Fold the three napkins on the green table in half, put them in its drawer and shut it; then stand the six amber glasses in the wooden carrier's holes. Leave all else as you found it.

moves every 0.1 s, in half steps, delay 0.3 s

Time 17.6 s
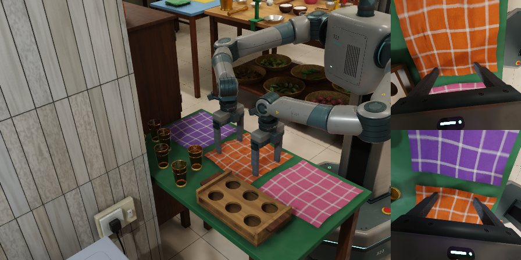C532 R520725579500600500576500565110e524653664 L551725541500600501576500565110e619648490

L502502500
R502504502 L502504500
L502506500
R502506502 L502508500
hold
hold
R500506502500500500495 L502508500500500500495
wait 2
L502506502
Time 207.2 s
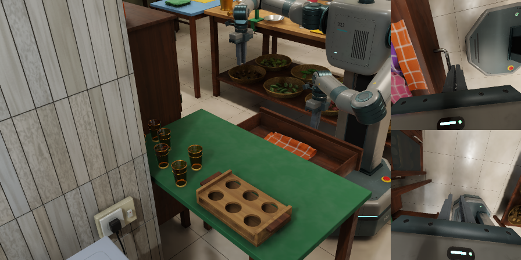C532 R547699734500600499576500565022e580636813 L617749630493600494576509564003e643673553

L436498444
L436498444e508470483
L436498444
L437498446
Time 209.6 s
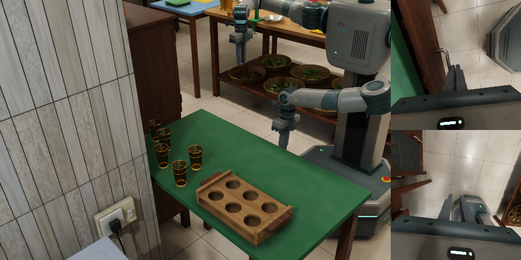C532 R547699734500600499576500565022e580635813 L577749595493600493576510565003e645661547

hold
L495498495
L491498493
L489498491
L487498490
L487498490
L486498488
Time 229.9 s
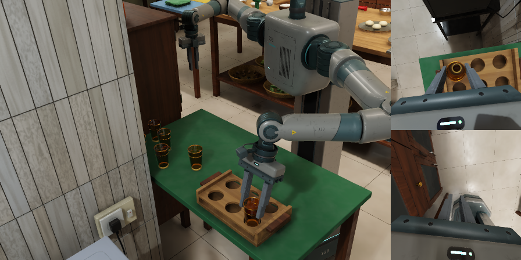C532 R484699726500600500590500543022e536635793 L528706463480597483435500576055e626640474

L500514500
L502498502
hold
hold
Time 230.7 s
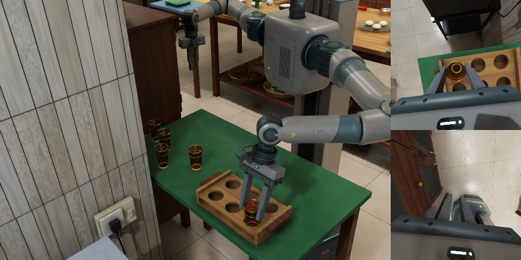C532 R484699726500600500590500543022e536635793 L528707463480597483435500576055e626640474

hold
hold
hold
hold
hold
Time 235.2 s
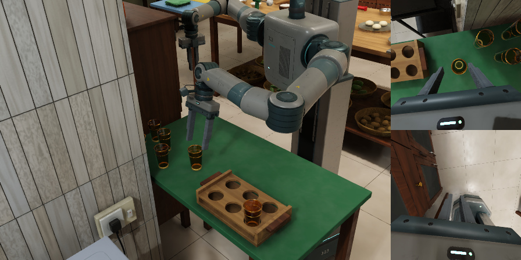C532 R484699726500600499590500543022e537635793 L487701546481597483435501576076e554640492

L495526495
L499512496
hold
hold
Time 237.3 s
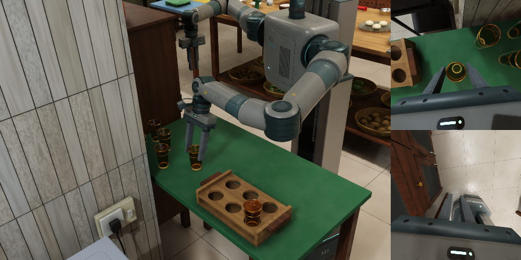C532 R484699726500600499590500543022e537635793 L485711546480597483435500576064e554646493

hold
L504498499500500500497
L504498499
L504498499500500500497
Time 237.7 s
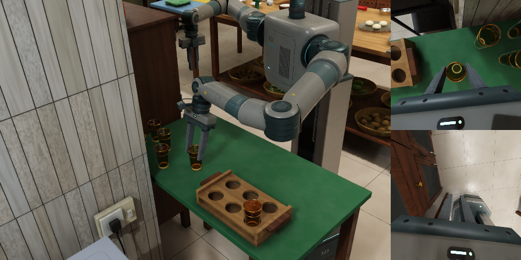C532 R484699726500600499590500543022e537635793 L484711546481597483435500576058e553646493

hold
L502498500500500502497
hold
hold
hold
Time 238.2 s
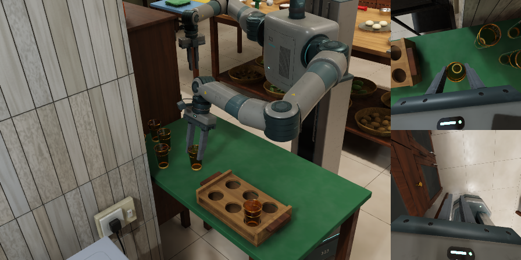C532 R484699726500600499590500543022e537635793 L485711546481597483435501576054e554646493

L502482500e498486500
L502464500e494474503
L502440500500498500500e498460498
Re496502499 L504422498
L511406489
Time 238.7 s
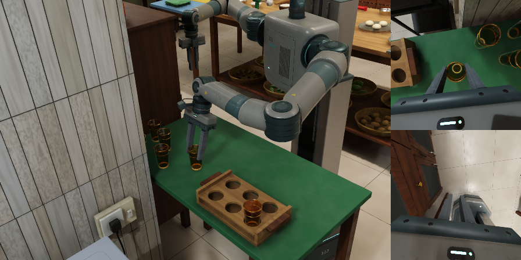C532 R484699726500600499590500543022e537635793 L485709546480596483435500576054e554645493

L520402479
L533406461
L546418448
L560442434
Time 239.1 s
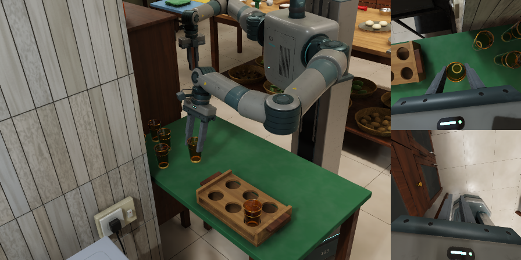C532 R484700726500600499590500543022e537635793 L485698545480597483435500576054e554637492

L567464423e591480452
L572482418
L574490414
L574494414
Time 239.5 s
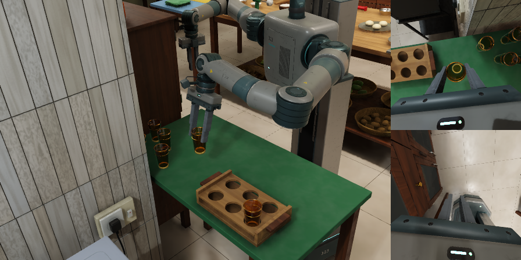C532 R484699726500600499590500543022e537635793 L492686537480597483435500576054e565632486

L574496414
L576496414
L576496414
L576496414
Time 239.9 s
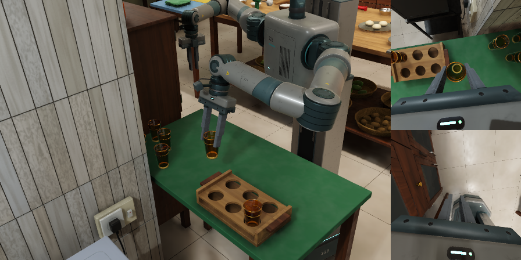C532 R484699726500600499590500543022e537635793 L504685522480597483435500576054e582632479

L576498414
L574498412
L574498414e612502492
L574498414e610502496
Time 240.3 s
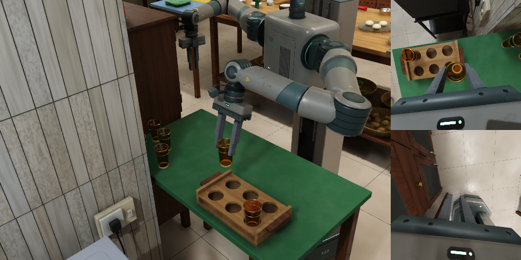C532 R484699726500600499590500543022e537635793 L514684510480597483435500576054e600633474

L576498414e607498503
L576498414
L574500416
L569518421
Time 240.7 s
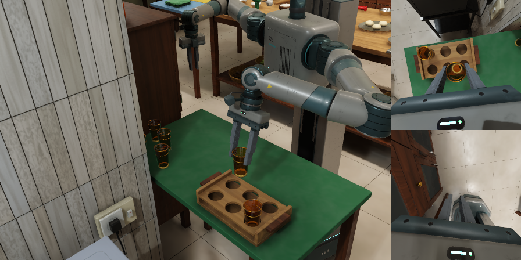C532 R484699726500600499590500543022e537635793 L527684494480597483435500576054e617634473

L562538430
L550556445
L537562459
L525554473
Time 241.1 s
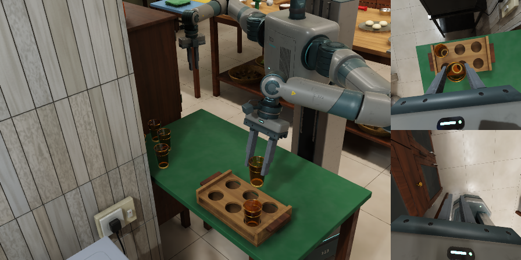C532 R484699726500600499590500543022e536636793 L538687482480597483435500576054e633635475

L518542482
L511524491
L507512495
hold
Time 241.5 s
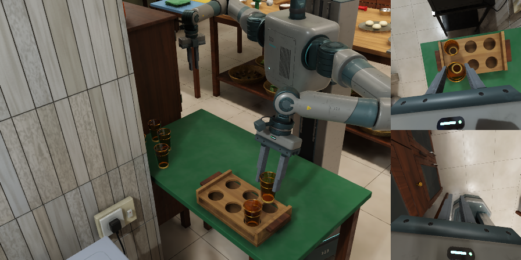C532 R484699726500600500590500543022e536636793 L542695476480597483435500576054e639637476

hold
hold
hold
hold
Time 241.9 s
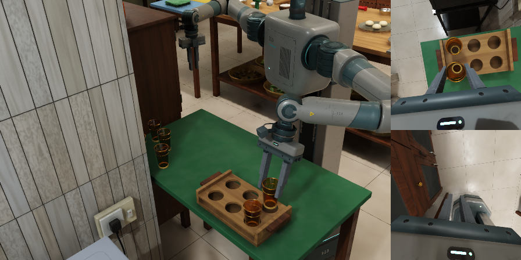C532 R484699726500600500590500543022e536636793 L543698475480597483435500576054e640638476

hold
L500498502
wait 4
L502500502
L502504502
L502508502
L500510502
L500512502
L500512502
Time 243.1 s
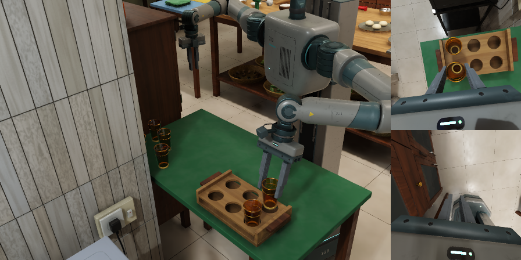C532 R484699726500600500590500543022e536636793 L543698475480597483435500576054e640638476

L502514502
L502512502
L502514502
L502512502
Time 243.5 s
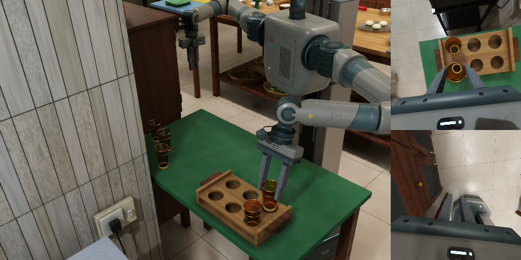C532 R484699726500600500590500543022e536636793 L543700476481597483435500576054e640638476

L502514502
L502514500
L502514500
L502514500
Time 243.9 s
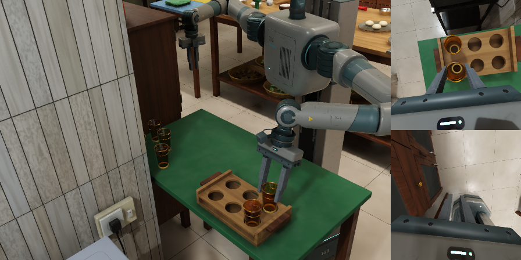C532 R484699726500600500590500543022e536636793 L543703476480597483435500576054e640639476

L502512502
L502512502
L502508502
hold
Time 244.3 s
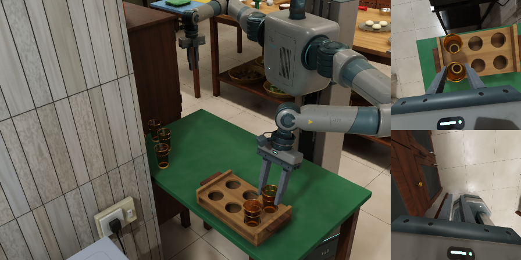C532 R484699726500600500590500543022e536636793 L543705476481597483435500576054e640639476

hold
hold
hold
L500500500
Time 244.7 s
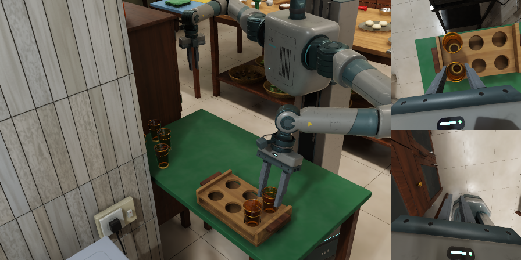C532 R484699726500600500590500543022e536636793 L543707476480597483435500576054e640640476

hold
L500502500
L502504502
L502504502
L502498500
hold
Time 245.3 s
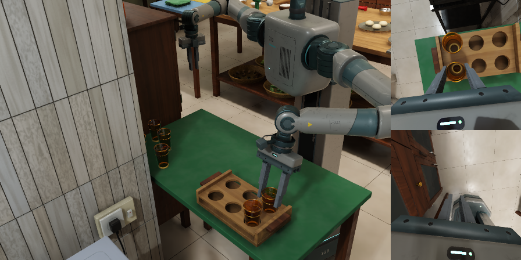C532 R484699726500600500590500543022e536636793 L543707476480597483435500576054e640640476

hold
hold
hold
hold
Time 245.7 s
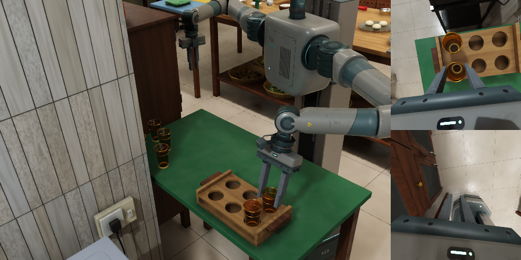C532 R484699726500600500590500543022e536636793 L543707476480597483435500576054e640640476

L502498502500500500513
hold
hold
hold
hold
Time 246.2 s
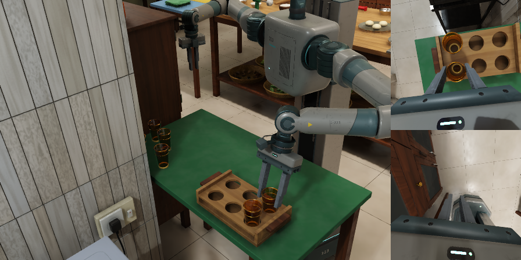C532 R484699726500600500590500543022e536636793 L543707476481597483435500576067e640640476

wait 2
L500496500
L500492500
L502482502
L502468502
L504452501
L502436502
L504440501
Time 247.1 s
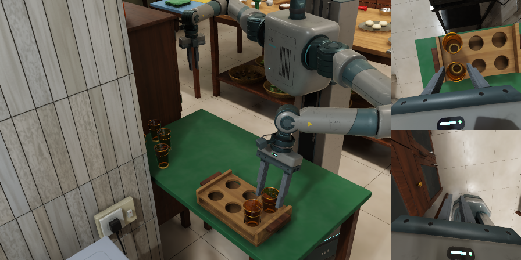C532 R484699726500600500590500543022e536636793 L543706476481597483435500576067e640639476

L502458502
L502480502
hold
hold
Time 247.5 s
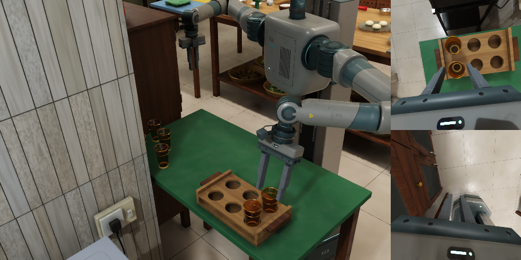C532 R484699726500600500590500543022e536636793 L543697476480597483435500576067e640638476

L500498502500500500504
L489492509
L476486521500500500508
L458478536
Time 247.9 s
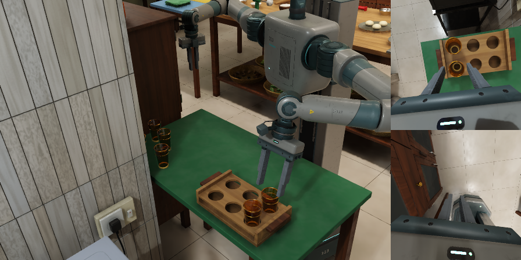C532 R484699726500600500590500543022e536636793 L543696476481597483435500576067e640638476

L442474548
L429478559
L420486569
L417494575e388496490
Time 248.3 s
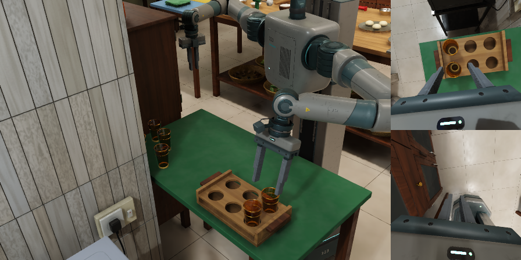C532 R484699726500600500590500543022e536636793 L539694479481597483435500576077e633638475

L413496580e386496492
L416498581e383496499
L416498583e381500503
L416498583e381498513
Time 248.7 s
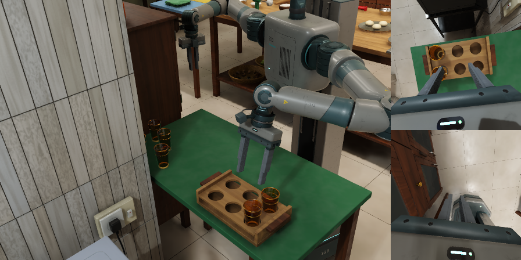C532 R484699726500600500590500543022e536635793 L526692490481597483435500576077e617637473

L418498583
L418498583
L418498583500502502500
L418498583
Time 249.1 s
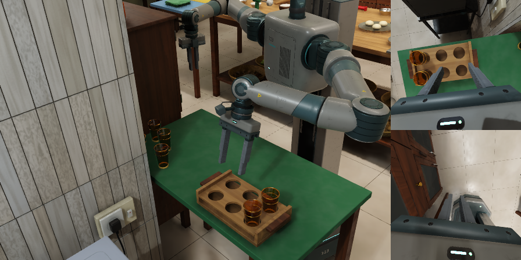C532 R484699726500600500590500543022e536636793 L513692503481597483435500576077e598637475

L418498583
L418498583e386496543
L418498583e389496546
L418498583e392494552
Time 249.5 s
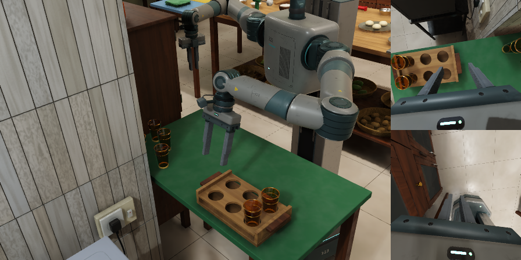C532 R484699726500600500590500543022e536636793 L498692517481597483435500576077e579637479

L418498581e394498556
L416500581e399500559
L415500579e403498563
L413500578
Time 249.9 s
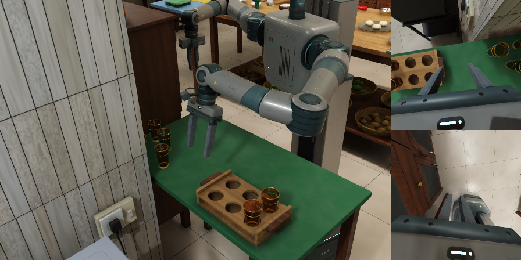C532 R484699726500600500590500543022e537636793 L485692530481597483435500576077e562636487

L413500574
L410504570
L411514564
L420538551
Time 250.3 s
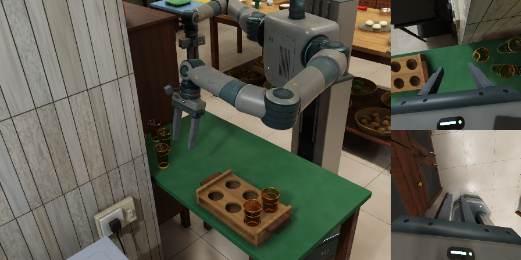C532 R484699726500600500590500543022e537636793 L473692541481597483435500576077e547636498

L432562537
L452578516e470540534
L468580500
L483566492
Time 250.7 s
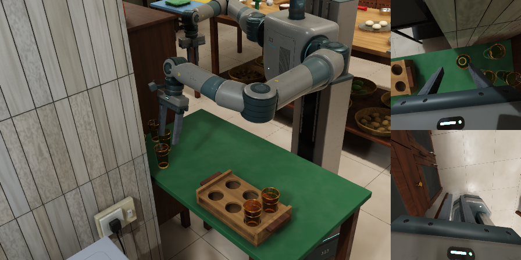C532 R484699726500600499590500543022e537636793 L457697552481597483435500576077e535639508

L491548493
L497530494
hold
hold
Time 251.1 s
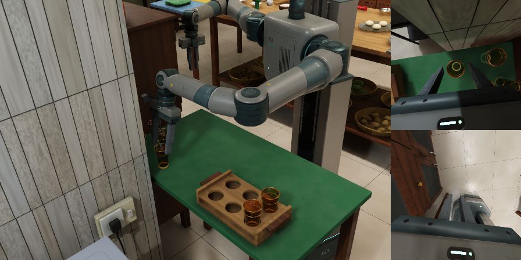C532 R484699726500600499590500543022e537636793 L453708552481597483435500576077e533644511

hold
hold
hold
hold
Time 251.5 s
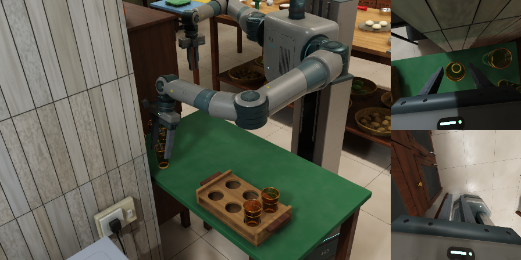C532 R484699726500600499590500543022e537636793 L453710551480597483435500576077e533646511

hold
L504498498
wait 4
L502498500500500500497
hold
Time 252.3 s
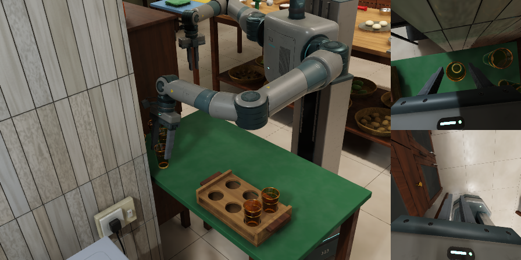C532 R484699726500600499590500543022e537636793 L453710551480597483435500576077e534646511

L502498500500500500497
hold
L504498499500500500497
hold
L502498500500500500497
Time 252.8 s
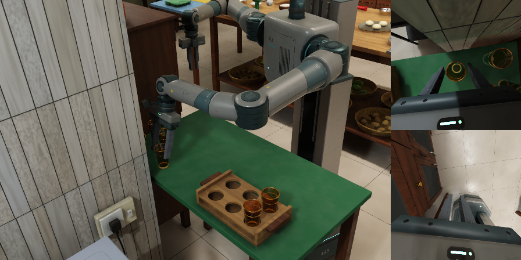C532 R484699726500600499590500543022e537636793 L453710551480597483435500576071e534646511

hold
L502498500500500500497
hold
L504498499500500500497
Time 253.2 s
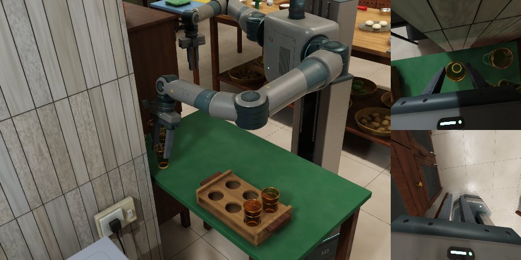C532 R484699726500600499590500543022e537636793 L453710551480597483435500576065e534646511

hold
L502498498500500500497
hold
L502498500500500502497
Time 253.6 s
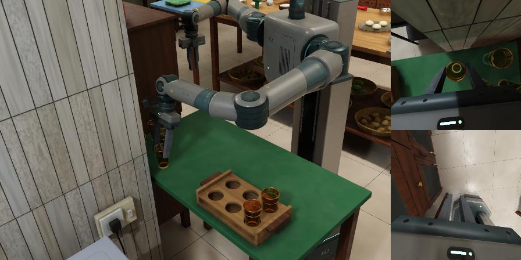C532 R484699726500600499590500543022e537636793 L453710551481597483435500576059e534646511

hold
L502498500500500502497
L502498500502500500500
hold
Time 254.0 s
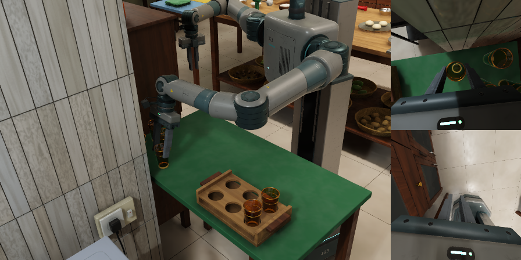C532 R484699726500600499590500543022e537636793 L453710551480597483435500576055e534646511

hold
hold
L502482500
L502466500
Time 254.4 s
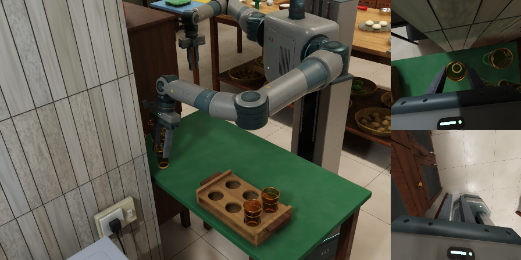C532 R484699726500600499590500543022e537636793 L453710551480597483435500576055e534646511

L502440500
L506422499
L513406492498504500500
L522402483500508500500e516444482
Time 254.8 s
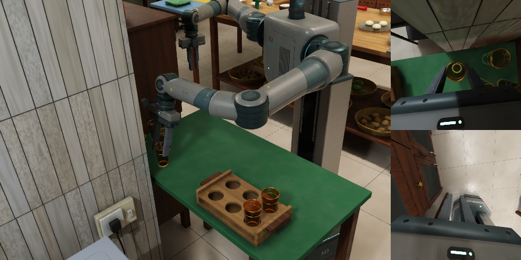C532 R484699726500600499590500543022e537636793 L453705551480597484435500576055e534644510

L534406467500512500500e530444468
L547418456500512500500
L559438440500516500500
L566460431500520500500
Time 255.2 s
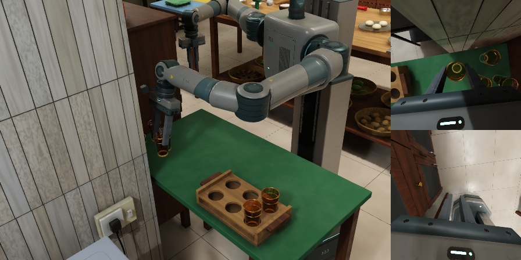C532 R484699726500600499590500543022e537636793 L456691548480597484438500579055e536636508

L571480422500524500500
L572490418500526500500
L572494416500524500500
L572496418500524500500
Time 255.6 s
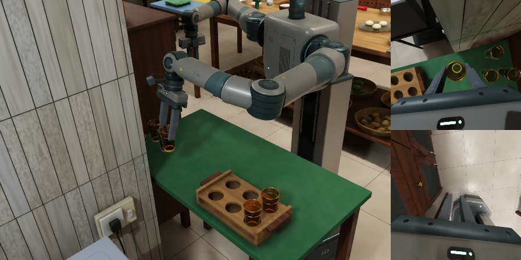C532 R484699726500600499590500543022e537636793 L466684538478597486447500585055e546632498

L572496418500522500500e596502444
L572496416500522500500
L572496416500522500500
L570498415500522500500
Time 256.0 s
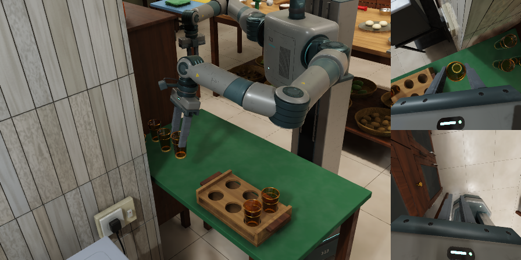C532 R484699726500600499590500543022e537636793 L475684527476596489458500591055e561634488

L570498417500522498500
L570498415500520498500
L570496417500520498500
L572498416500522500500
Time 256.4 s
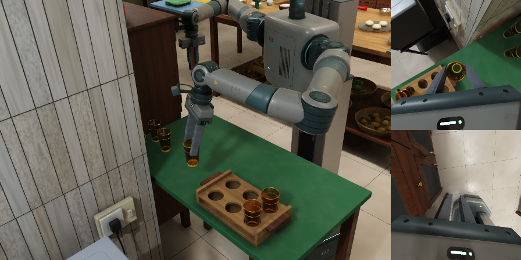C532 R484699726500600499590500543022e537636793 L486684513475596492469500595055e577634480

L572498416500522500500e600504477
L572498416498524500500e598502481
L570498417498526500500e591500486
L568502419500526500500e587506489
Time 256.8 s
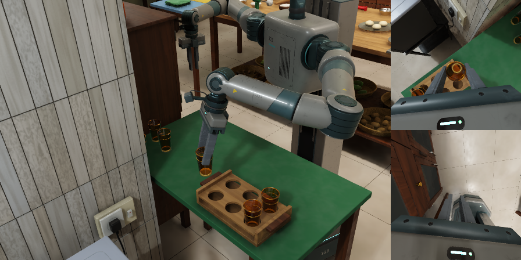C532 R484699726500600499590500543022e537635793 L496684500474597495480500598055e592636476

L563518423500520500500e580512494
L558540432500514500500e570516495
L548558446498510500500
L535562461
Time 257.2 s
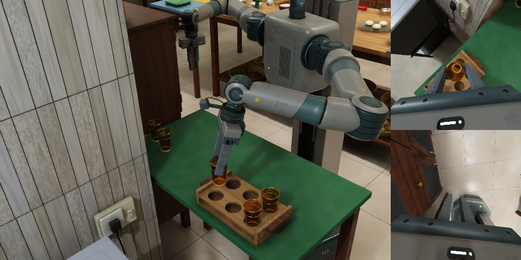C532 R484699726500600499590500543022e537635793 L508685486474597499495500600055e607636474

L525552473
L518540482500502500500
L511524489
hold
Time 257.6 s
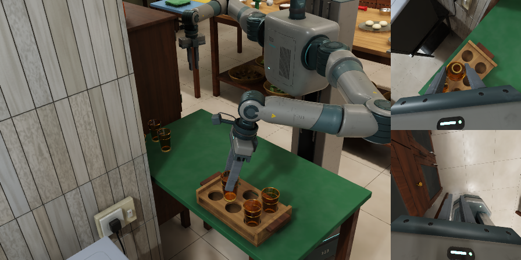C532 R484699726500600500590500543022e536636793 L513694480474597499498500600055e615639473

hold
hold
hold
hold
